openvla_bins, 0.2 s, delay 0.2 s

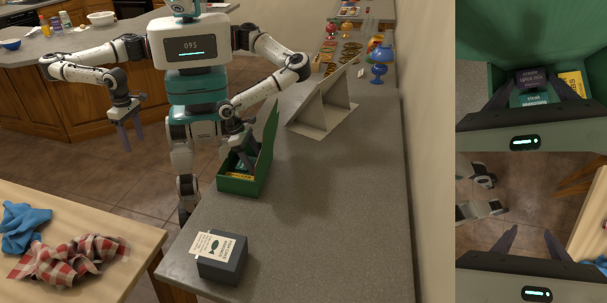R -356 -34 1155, 6 81 59, -33 57 -75, 73. L 118 52 1202, 48 79 38, -33 57 -75, 95. Base. Camera 781, -7 -81 -59

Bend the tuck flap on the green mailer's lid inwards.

128 128 128 128 128 128 146 122 97 106 128 128 128 190 128 128 128
